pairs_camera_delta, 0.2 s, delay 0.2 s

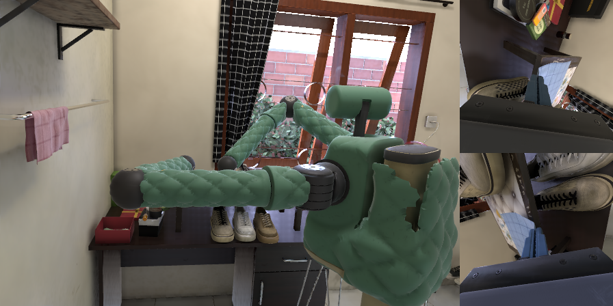R -44 173 1598, -15 55 82, 7 83 -55, 2. L -227 168 1566, -15 55 82, -7 -83 55, 2. Base. Camera 1457, 6 -98 -19

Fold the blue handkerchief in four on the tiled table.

R: position x=+8 y=-17 z=-53 rotation rx=-6.2 ry=-0.4 rz=-1.0 grip=-2 | L: position x=+8 y=-16 z=-54 rotation rx=-6.1 ry=+0.2 rz=-0.9 grip=-2 | base forward=+0 left=+0 turn_left=-0.1
